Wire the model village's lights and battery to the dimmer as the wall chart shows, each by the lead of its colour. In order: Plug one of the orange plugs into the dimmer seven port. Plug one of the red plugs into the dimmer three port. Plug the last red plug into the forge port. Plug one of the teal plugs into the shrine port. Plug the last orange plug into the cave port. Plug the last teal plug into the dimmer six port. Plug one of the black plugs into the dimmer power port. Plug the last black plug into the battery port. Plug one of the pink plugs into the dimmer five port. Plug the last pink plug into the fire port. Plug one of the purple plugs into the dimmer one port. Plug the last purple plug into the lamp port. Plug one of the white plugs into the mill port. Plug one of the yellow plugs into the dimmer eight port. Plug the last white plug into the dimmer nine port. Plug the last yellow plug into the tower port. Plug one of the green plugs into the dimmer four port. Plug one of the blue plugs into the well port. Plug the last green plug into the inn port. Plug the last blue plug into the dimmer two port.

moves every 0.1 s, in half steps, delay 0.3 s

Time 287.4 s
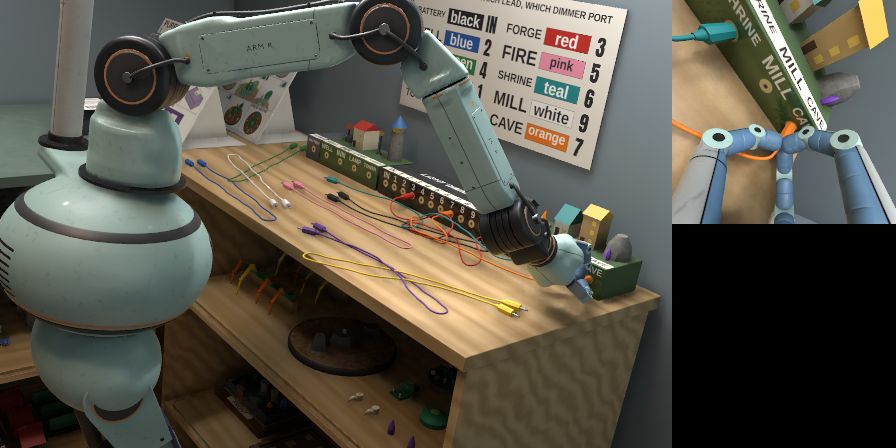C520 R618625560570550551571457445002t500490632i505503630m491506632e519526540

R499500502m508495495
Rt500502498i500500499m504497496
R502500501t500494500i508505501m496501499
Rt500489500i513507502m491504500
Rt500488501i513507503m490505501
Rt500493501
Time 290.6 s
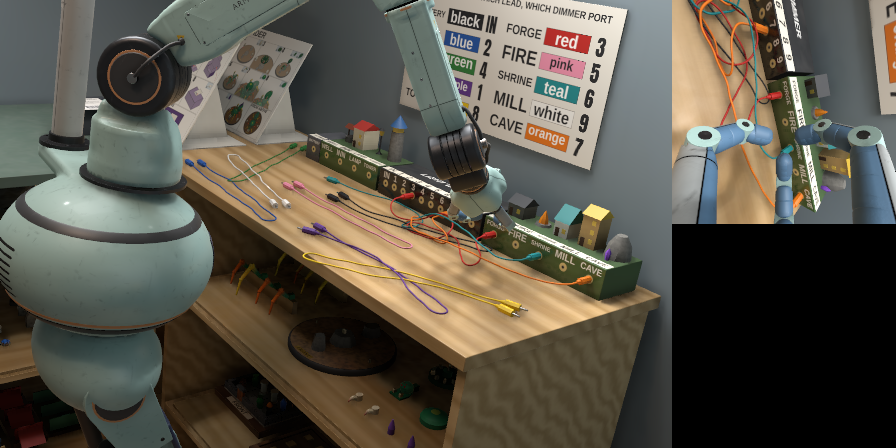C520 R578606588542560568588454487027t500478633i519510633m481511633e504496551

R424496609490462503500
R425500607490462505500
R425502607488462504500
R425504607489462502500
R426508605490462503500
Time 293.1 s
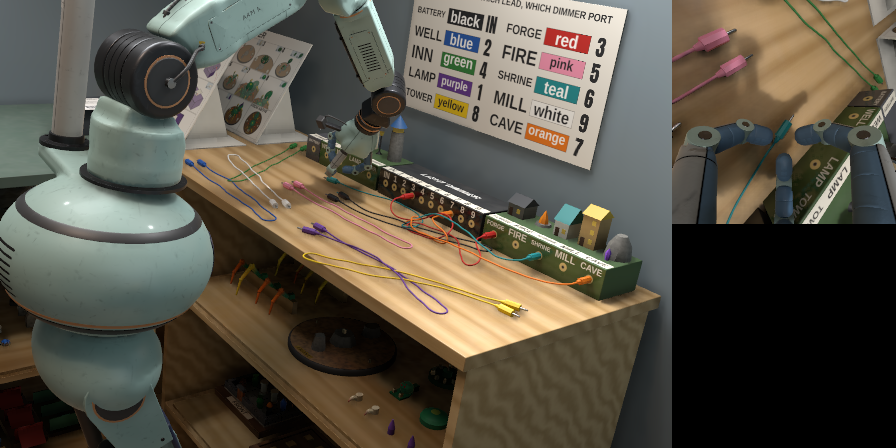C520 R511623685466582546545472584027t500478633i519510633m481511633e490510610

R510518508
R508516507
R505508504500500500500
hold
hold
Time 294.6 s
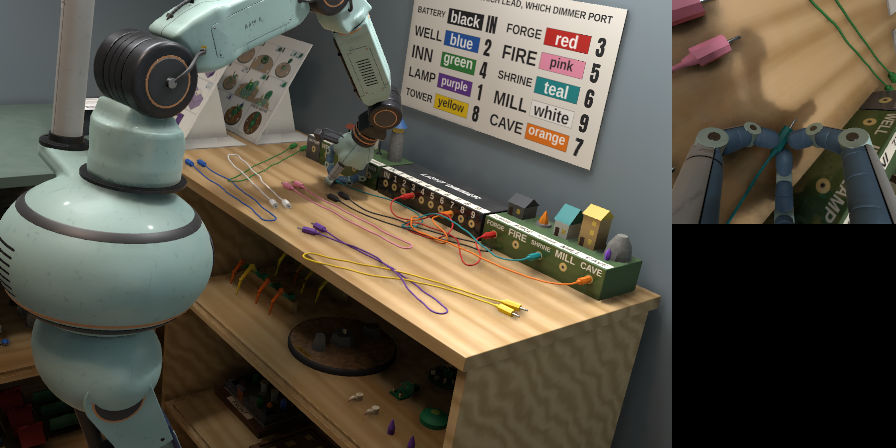C520 R510631690466582546544472585012t500485633i511507632m487508633e491518614

R501500498m504497497
R501492498t500504498
R503482497m504496497
R504472495i500500501m503496498
R504470495
R501474496
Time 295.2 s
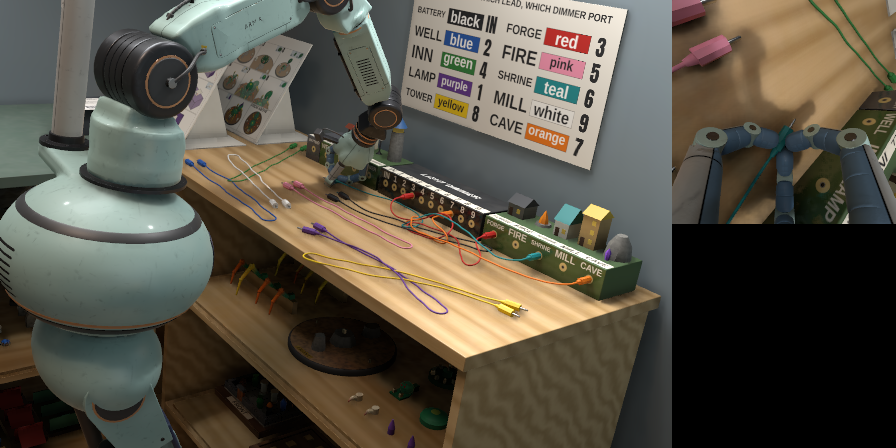C520 R511630690466582546544471585010t500485632i509505630m489508632e491517614

R500480500
hold
Rt500503498i501501501m501495498
Rt500504497i501500500m502495497
hold
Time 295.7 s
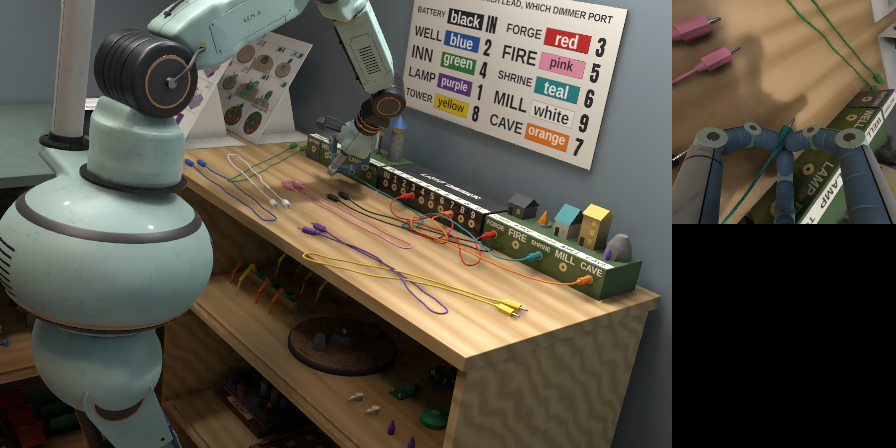C520 R511623689466582546544471585009t500485632i509505631m489508632e490513612

R501494496t500503498m501497499
R505480491
R514466479501506498500
R523452466502518494500
R530448451503532491500
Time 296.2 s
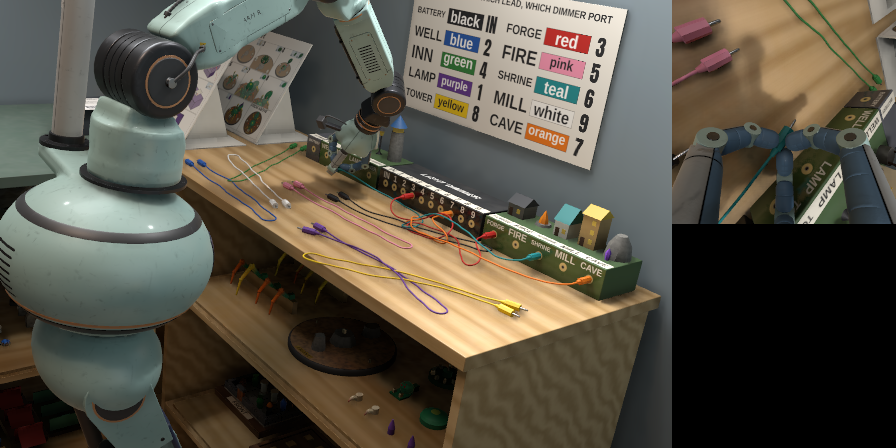C520 R511623689466582546544471585010t500485632i509505631m488508632e489512612

R538452437505548487500
R539462433505556485500i499500499m502496498
R538470435504556482500i498499499
R535482445504550484500t500504497m503495497
R530488453502542488500i497499499m504495497
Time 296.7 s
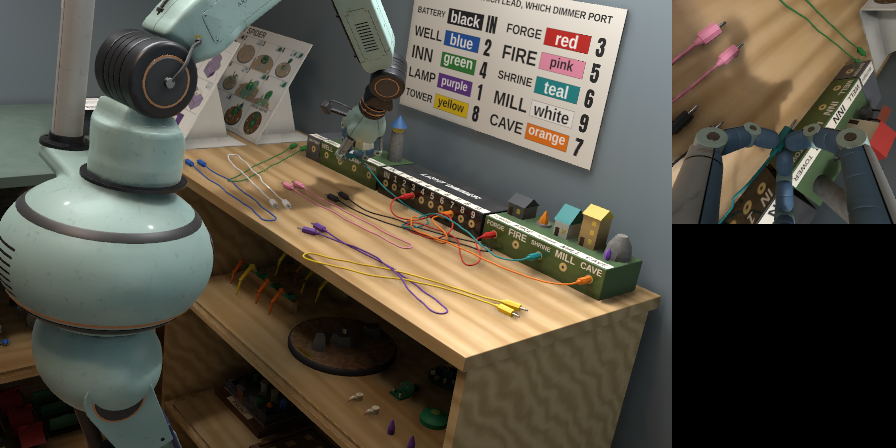C520 R519611678483582554561465571010t500485632i510505631m488507633e486497602

R524494462502534490500t500505497i498499499
R520496469502528490500t500504497
R516498474501524492500i501500500m503496497
R515498476502524494500i501500501
R516498478502522494500
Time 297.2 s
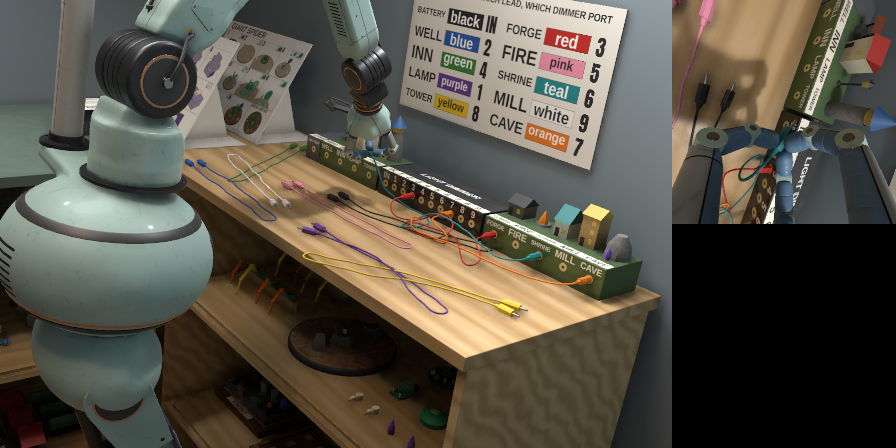C520 R529606664518580557580454539009t500485632i508504630m488507632e479485593

R516500478503522492500
R517502476503522492500
R518502475503524492500
R521504471503528492500
R523508466502532490500
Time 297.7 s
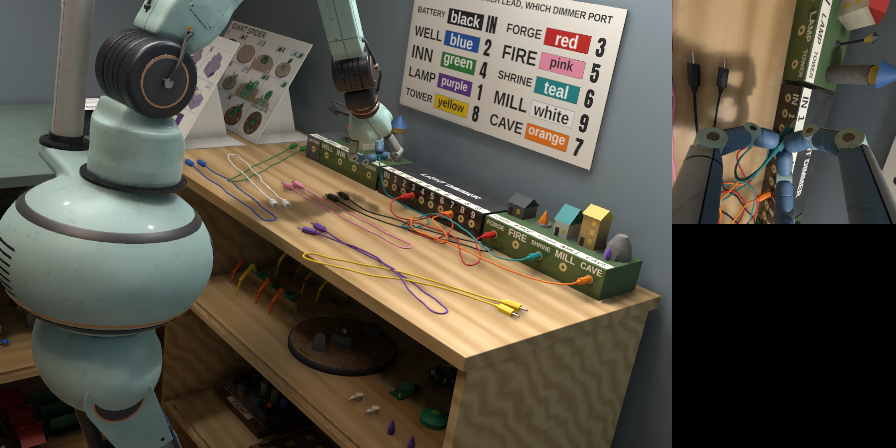C520 R534605657535577553583449520009t500485632i508504630m488507632e477483591

R530512460502538488500
R535518451503548486500i499500500m503495497
R540526442506556483500t500505497i499499499m504494497
R545534435505560481500t500505496m504494496
R548540439504560482500
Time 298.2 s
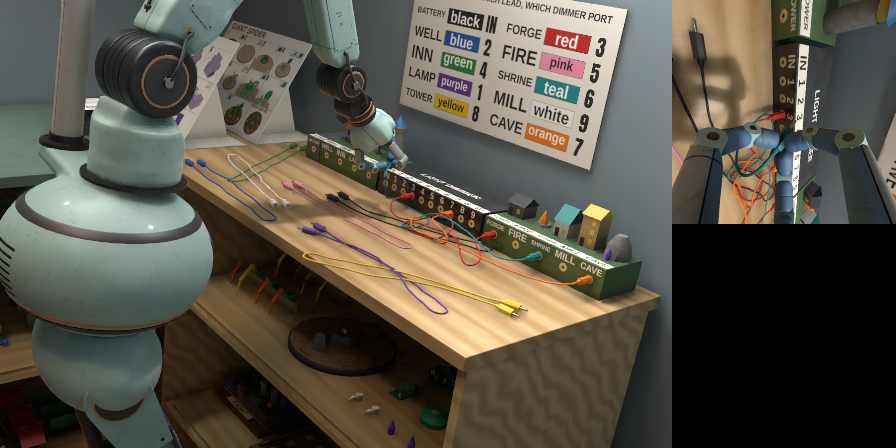C520 R540607648554573543581442496009t500485632i508504630m488507632e477484593

R545544452504552484500i499499499
R540546472502538488500
R535544498503520492500
R529536513
R521526514t500504497i500501501m503495497
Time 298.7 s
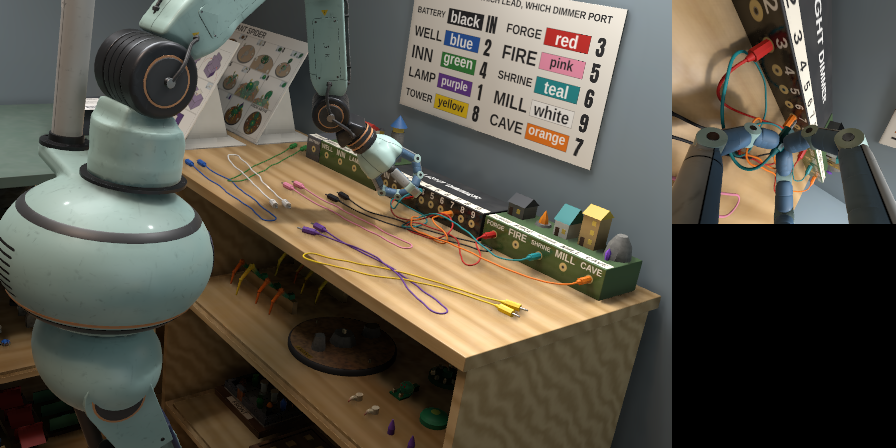C520 R552615633577563514562433459009t500485632i508504630m488507632e484495602

R510516508t500504498i499500500m505497497
R505506504
Ri499500500
hold
hold
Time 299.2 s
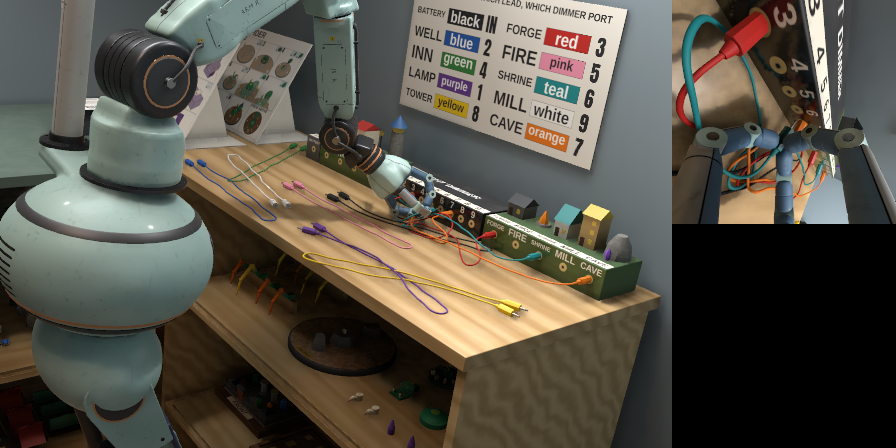C520 R559625633581559505553431450009t500485632i508504630m488507632e489505607

hold
hold
hold
R502500505497496501500
R505498510497492503500
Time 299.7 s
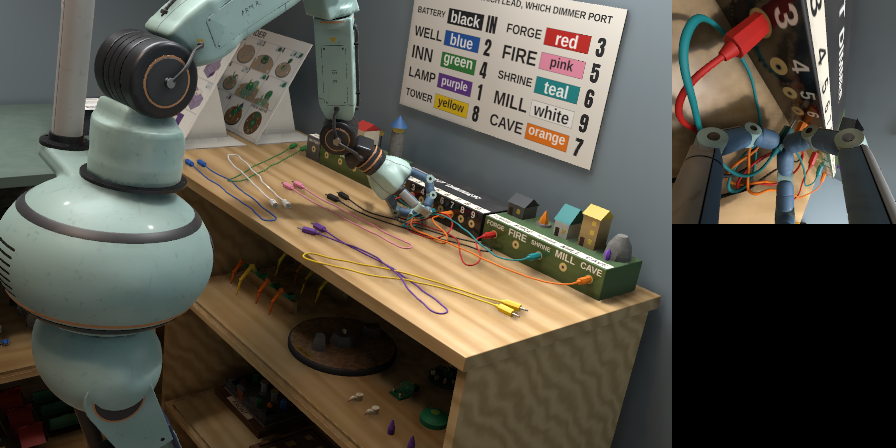C520 R560625633581559505553431450008t500486632i508504630m489508632e489506607

R507498509499494504500
R508500507
R507500505
R505500504501498498500
R502500501503490492500
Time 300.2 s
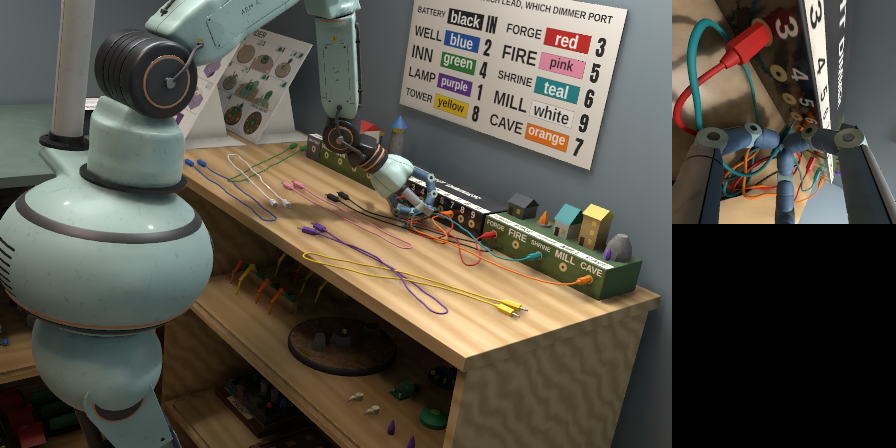C520 R560625634579560507556432453008t500486632i508504630m489508632e489505607

R500500500507482488500
R499500502507478486500
R499500502507478486500
R499500502508476484500t500503499i501501501m502497498
R499500502509478486500i501500501
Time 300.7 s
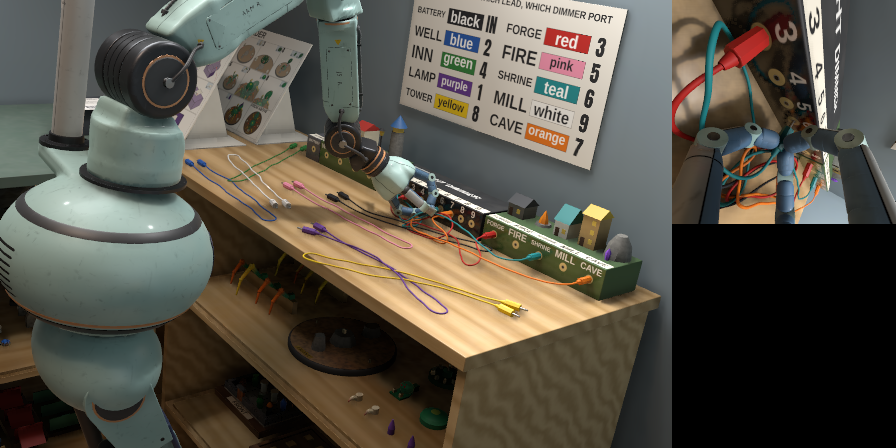C520 R562625635581556514556430456008t500486632i507504630m489508632e491506606

R500500500505486491500i500500501m504496498
Rt500504498i499499500m505495497
R502502501i498499499
Rt500505497i497499498m507494495
Rt500506497i497498498
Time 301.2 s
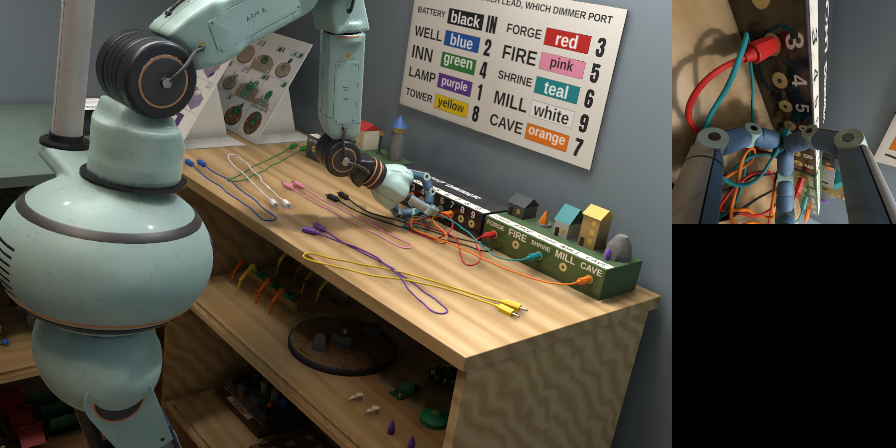C520 R561624636583546532555427461009t500486633i508504630m488509633e496510603

Rt500506496i497498498m508493494
Rt500507495i496498497m510492493
Rt500508495
R503502503
R505502504
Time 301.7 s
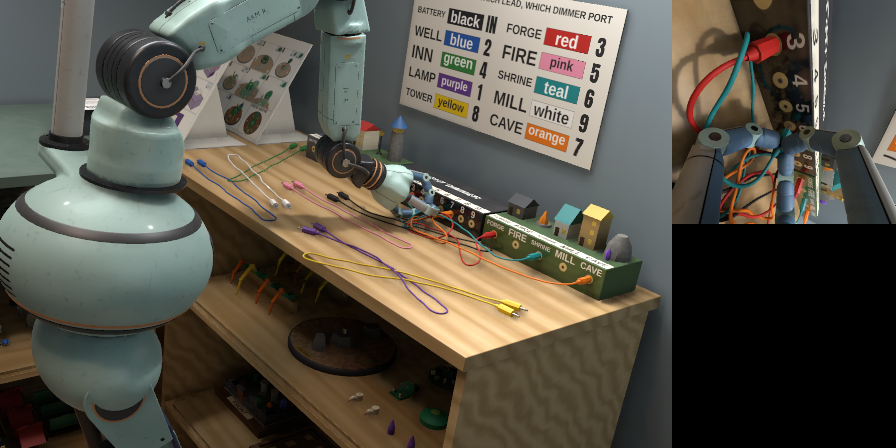C520 R561624636583545533555426461007t500486633i505503629m489509633e496510603

hold
R507502505
R508502507
R508502507
hold
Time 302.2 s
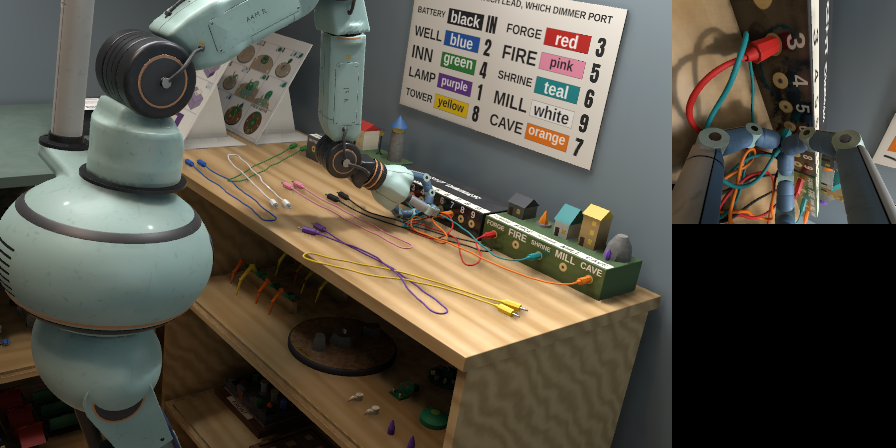C520 R561624636583545533555426462006t500487633i505503629m489509633e496510603

hold
hold
R502502501t500507496i498498499
R500502500t500503498i503501502m505495496
Rt500498499i508504504m499498498
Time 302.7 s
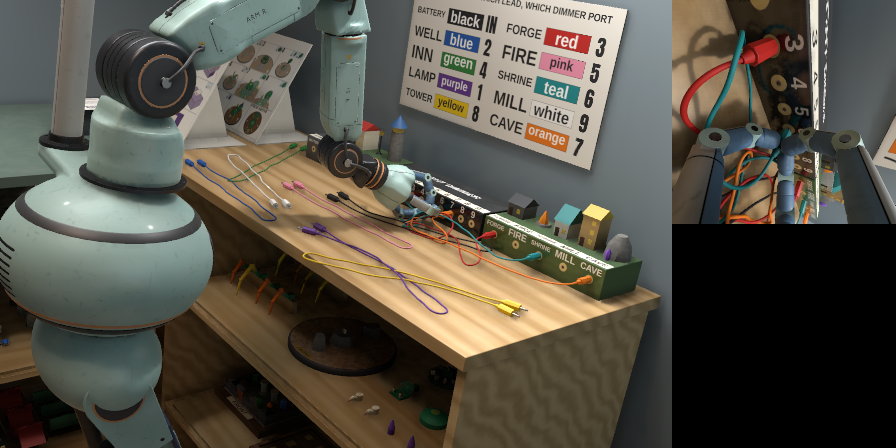C520 R562624637583545533555426462006t500487633i504503628m489509633e496511603

Rt500497499i510505504m497499499
Rt500496500m496499499
hold
hold
R498502499t500498500m498500500
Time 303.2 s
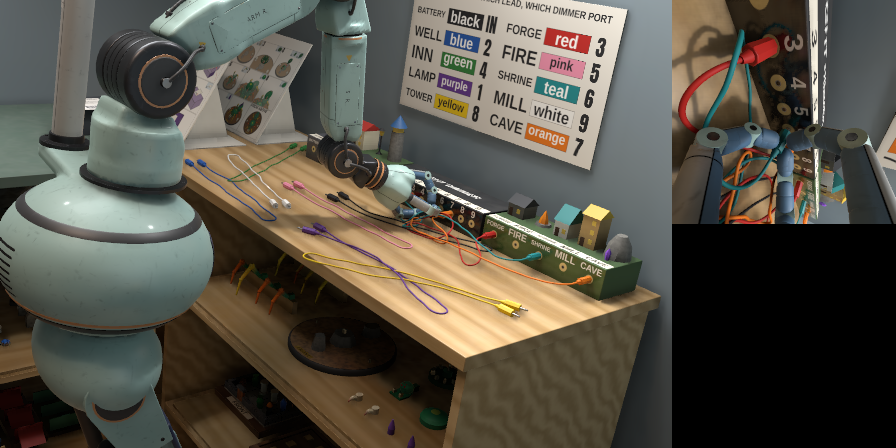C520 R562624637583545533555426462013t500485632i512507632m487508633e496511603

R493502495
R486502491
R489504490500496500500m500500501
R495504490499492502500t500498501m501500500
R498504493
Rm501500500
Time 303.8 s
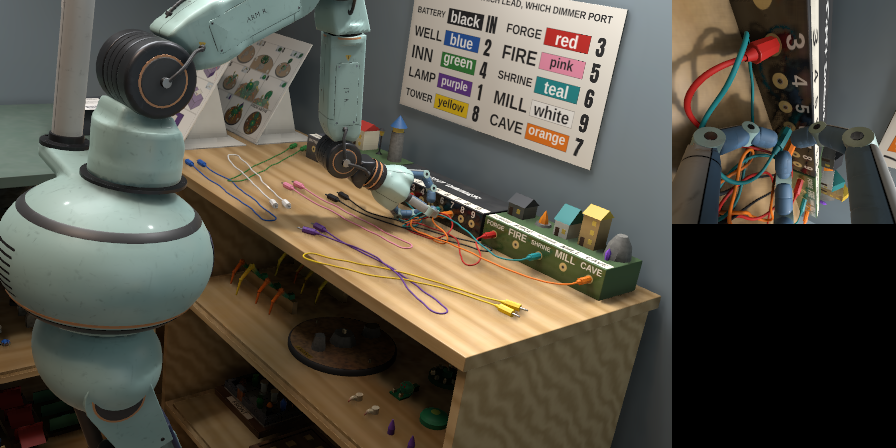C520 R561624636583545533555426462018t500483632i514508632m485508632e496510603

hold
Rt500504500i496498500m504498500
R499502497t500505500
R499502497498500499500i496498500m504497500
Rt500504500i496498500m504497500
Rt500504500i496498500m504497500
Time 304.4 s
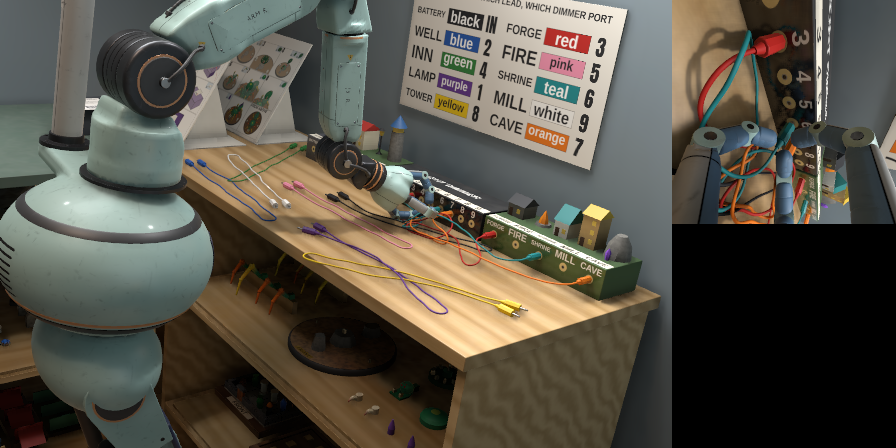C520 R560625635581546535557427463017t500483633i514508632m486508633e497510601

Rt500504500i496497500m504497500
Rt500499500i496497500m501500500
Rt500502499i498498498m503498498
Rt500505497i495497496m506497496
Rt500507496i493496494m509495494
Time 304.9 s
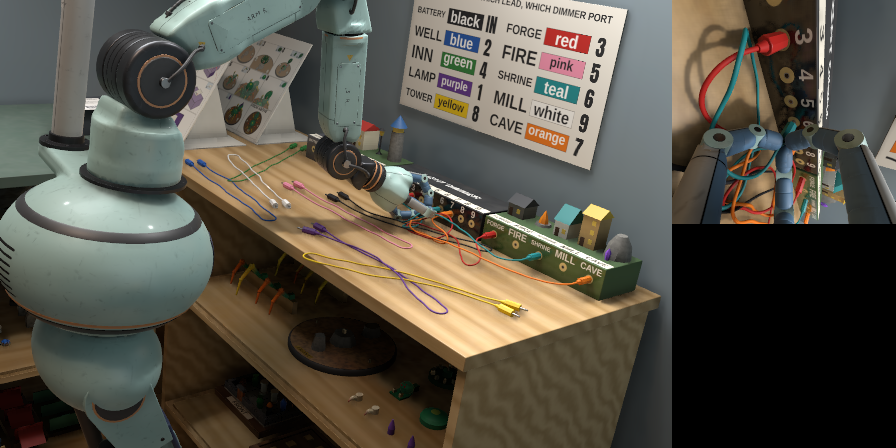C520 R560625634581546535557426464005t500490633i509505633m491505633e497510602

R505500504t500505497i495497496m507496495
R510500508t500503498i499500499m504496497
R516500510t500504498i498499499m505496496
R517500511m506496496
R517500512t500505497i497498498m507495495
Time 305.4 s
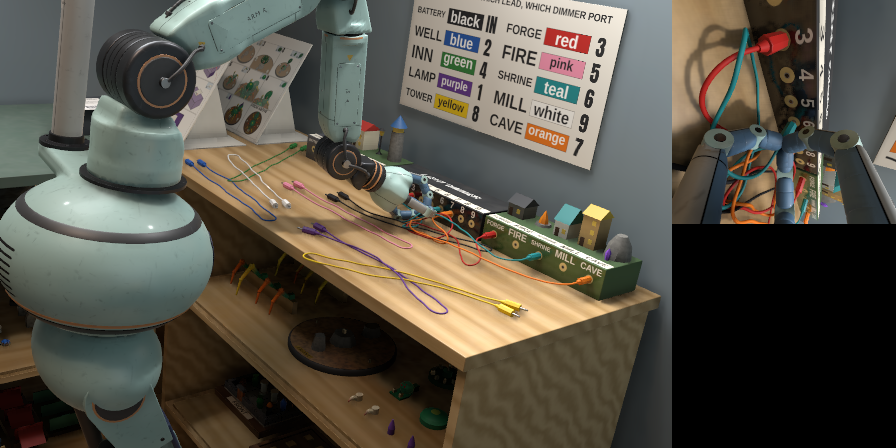C520 R560625634581546535557426464001t500490633i505503631m492506633e497510602

R514500514t500506497i496498498m508495495
R511500510i495498497
hold
R514500509m509494494
hold
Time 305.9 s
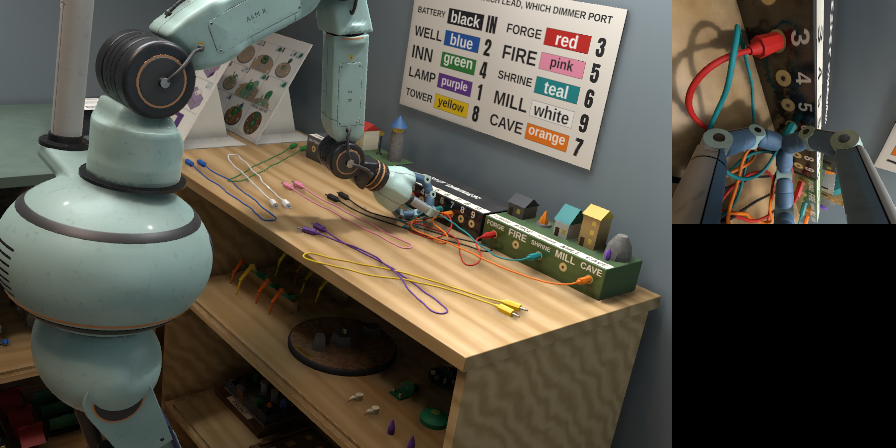C520 R562625636581547535557426464002t500490632i505503630m491505633e497510602

hold
R505500504
R500500500m509495494
Rt500502498i500500499m504497496
Rt500494499i508504501m496502498
Rt500489501i513507502m491505500
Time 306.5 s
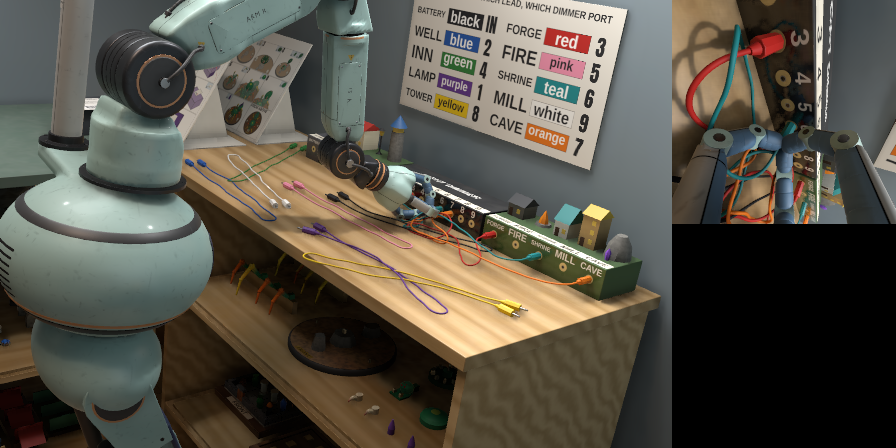C520 R562625636581546535557426464001t500490633i505503631m491505633e497510602

Rt500488501i512507502m489506500
Rt500490500m490506501
Rt500492500m492504501
hold
Rt500494501i501501500
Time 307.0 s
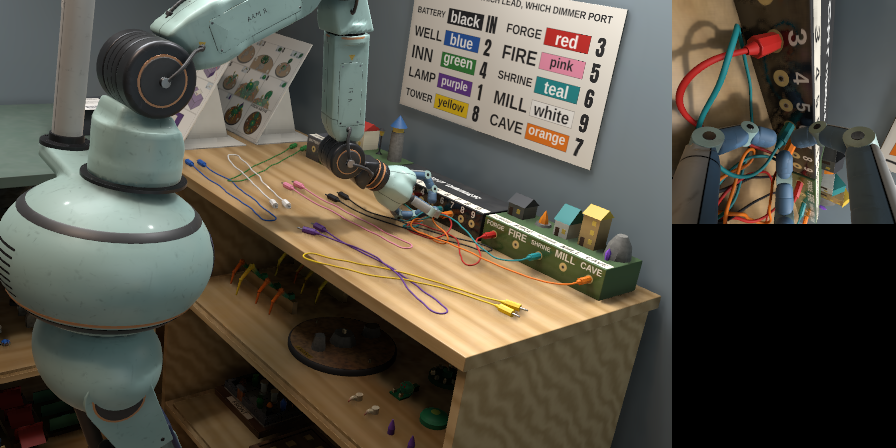C520 R562624636582546535557426464021t500481633i516509632m484509632e497510602

R494504498
R489504494t500495502
R483502489t500495502m497502502
R478498485t500498502i499500500m498501501
R485498488t500503499i496498498m504498498
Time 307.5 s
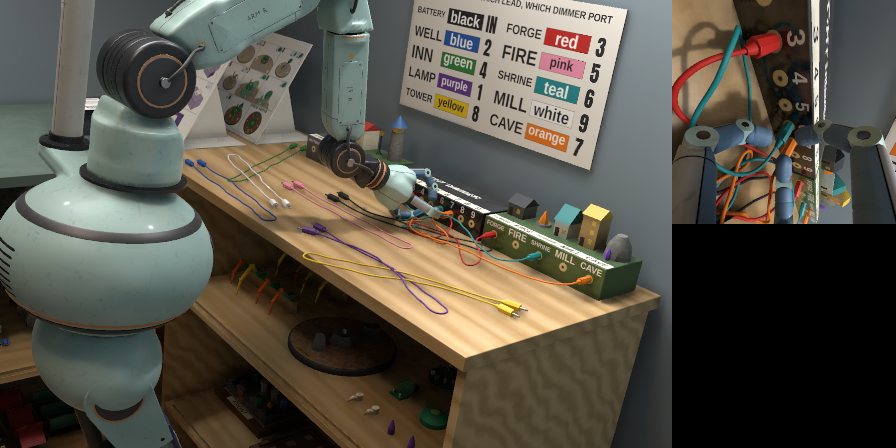C520 R562624636581546535557427464028t500478631i518511632m480511632e497509601

Rt500506498i494496497m508496496
Rt500507497i493496496m509495496
Rt500499501i503501501m500500501
hold
R498498499i506503503
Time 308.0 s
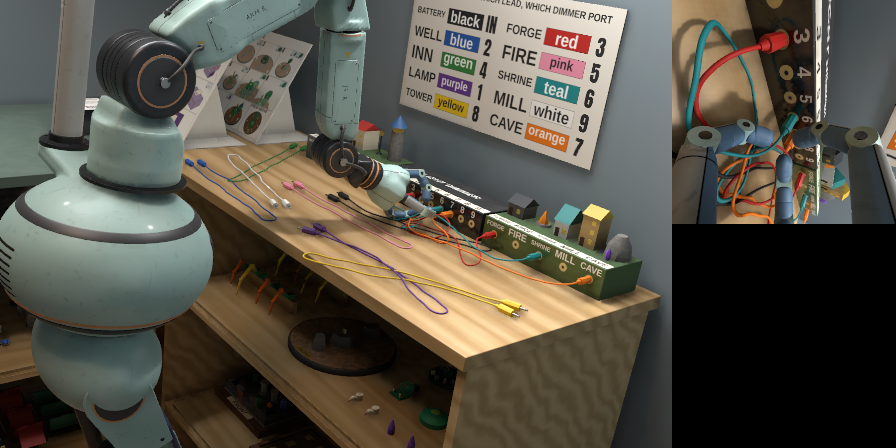C520 R559624633581546535557426464022t500480631i515508631m483510631e496508601

R489490494
R477480487500498500500i501501501
R461468479499496502500
R452458478497490503500
R453462496493474508500
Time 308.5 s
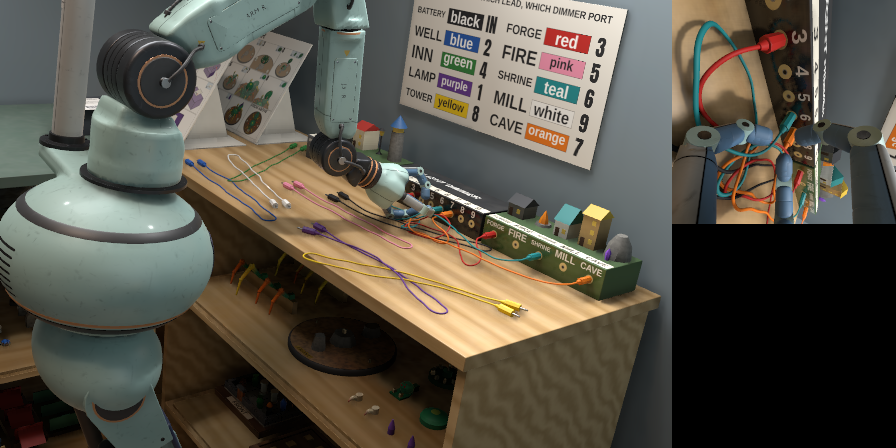C520 R557622632581546535557426464027t500478633i518510632m481511632e496508601

R461474514488458515500
R466484524487450519500
R468490529486446521500
R473494528485448518500
R476496525486452516500
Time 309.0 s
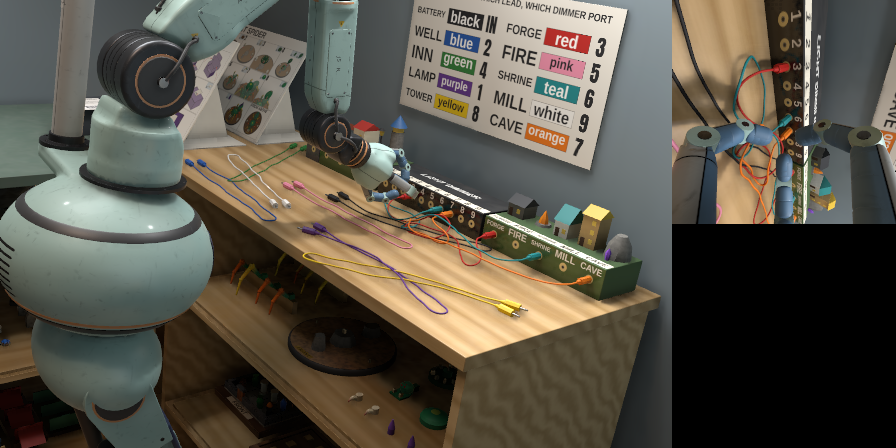C520 R546614631571553547567429479027t500478633i518511633m481511632e490495593

R478496524488456517500
R481498523488458515500
R482500521489462513500
R484502520491466514500
R484504520491466514500
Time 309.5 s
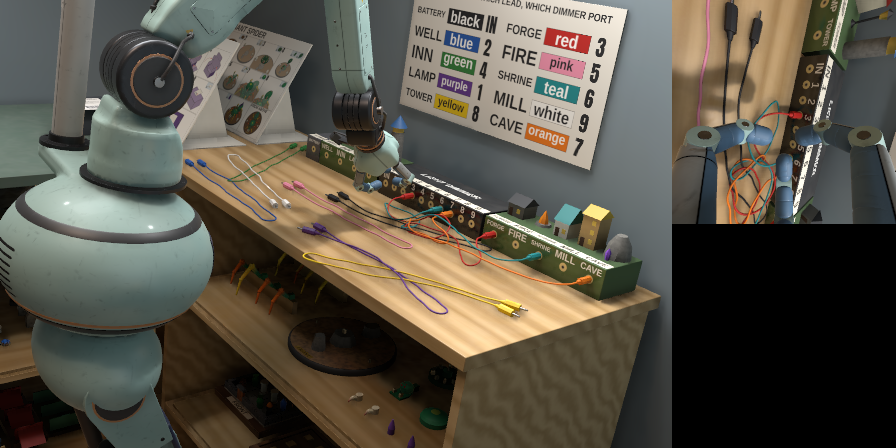C520 R537612640533570564577441524027t500478633i518511633m481511632e488488584

R482504521489464513500
R481504523489460513500
R478506526488458515500
R475510529488454517500
R474516531485452518500
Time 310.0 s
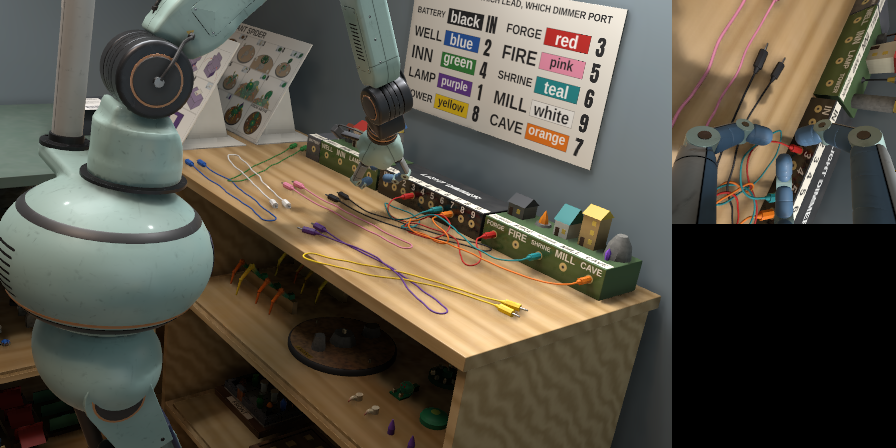C520 R532613645506577564572452551027t500478633i518511633m481511632e490489584

R478528526488460515500
R481538523492472510500
R488538517496486505500
R493528508499496502500
R497514503
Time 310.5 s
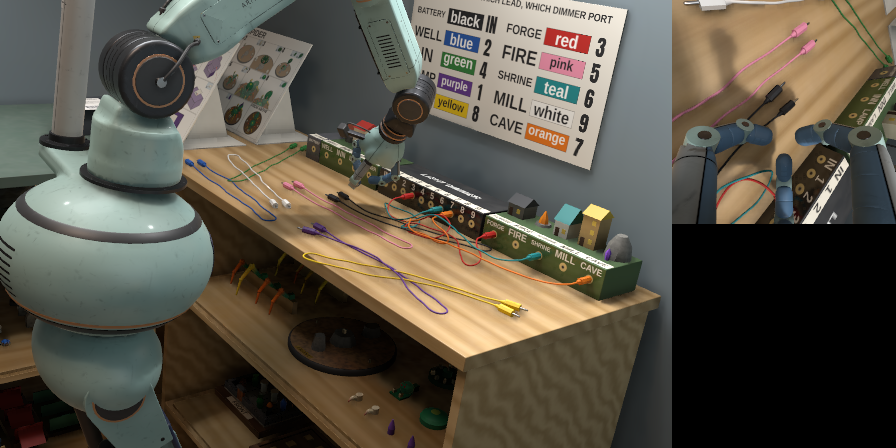C520 R524618653469582548549470582027t500478633i518511633m481511632e495498591

hold
R500500500
hold
R499500502500498500500
R495504509500488500500
R489506517500478500500
R484508526500470500500
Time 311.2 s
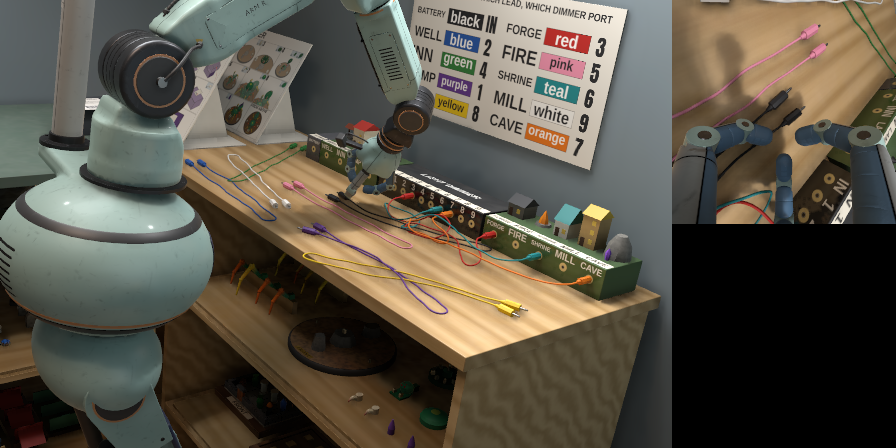C520 R522623655466582546546471584027t500478633i518511633m481511632e497504595

R480510531500464500500
R481512529500466500500
R484514526500472500500
R489518519500484500500
R497522514500498500500
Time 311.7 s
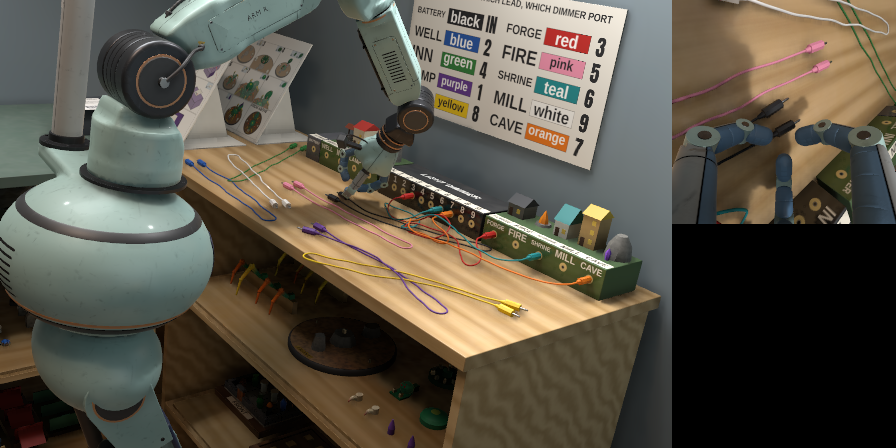C520 R519625659457582538526471592027t500478633i518511633m481511632e498510600

R509516512500514500500
R519506513503526499500
R519500511503534499500
R517500511500536500500
R514500507500536500500
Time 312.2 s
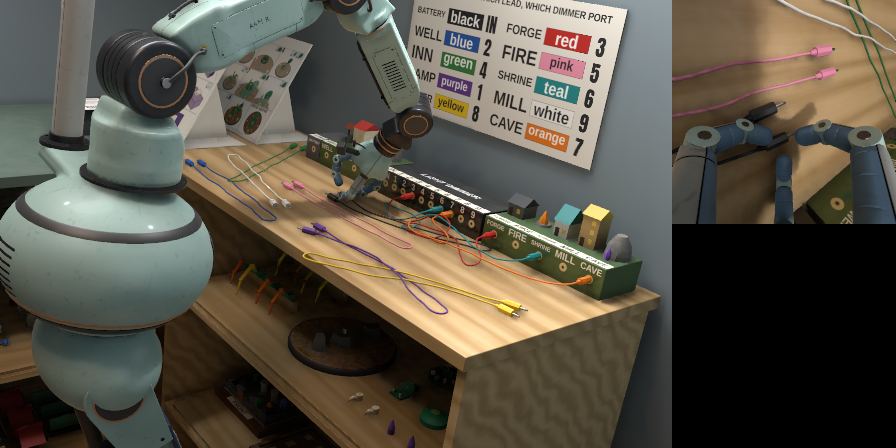C520 R517630664453582533518472594027t500478633i518511633m481511632e498516604

R512500507500534500500
R508502503500522500500
R503506499500510500500
R500508494
R498508489
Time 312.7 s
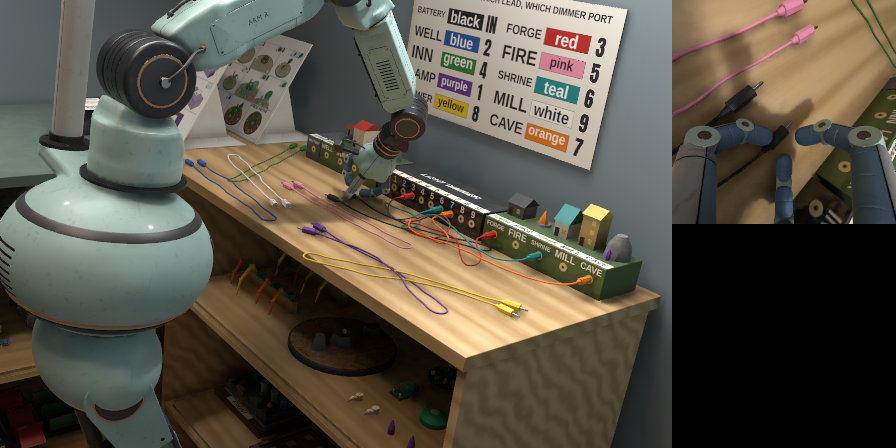C520 R521630667465582546544471585027t500478633i518511633m481511632e498512602

R499508491
hold
hold
R498508499t500496502
R496508501t500503502i496497500m503497501
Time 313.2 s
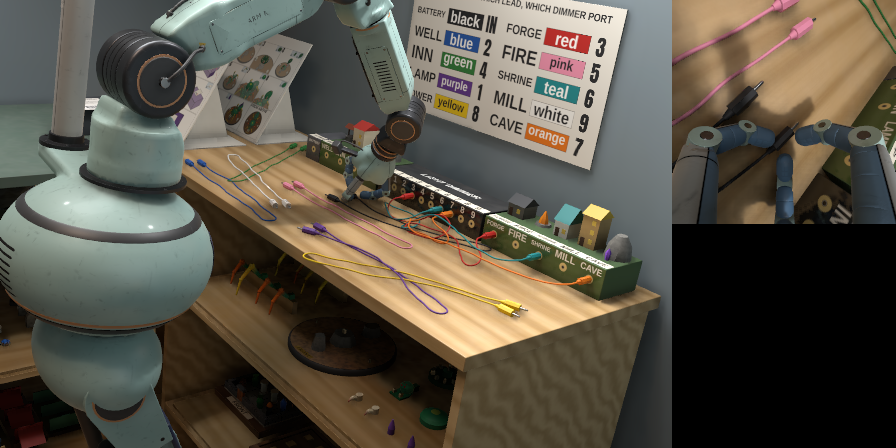C520 R522631666469582548551472581025t500481631i518511633m482512632e498511602

hold
Rt500504501i496497500m503497500
R497506503t500504500i495498500m504496500
Rt500504500i495498500m504496500
R499506504t500504500i495498500m504497500
Rt500499500i499499499m500499499
